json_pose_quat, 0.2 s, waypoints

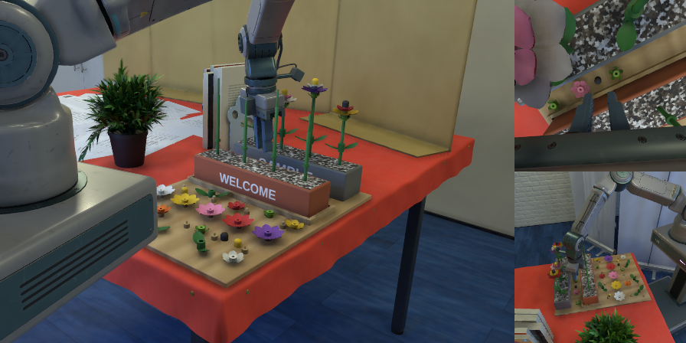R 662 -71 104, 8 -7 -99, -59 -81 1, 19. Base. Camera -351 -485 442, 86 37 -34, 40 -91 4
{"arm": {"position": [0.662, -0.071, 0.104], "rotation": [0.019, 0.949, -0.310, 0.049], "gripper": 0.019}, "base": [0.000, 0.000, 0.000]}

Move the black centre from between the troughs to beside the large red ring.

{"arm": {"position": [0.665, -0.071, 0.080], "rotation": [0.020, 0.942, -0.330, 0.050]}}
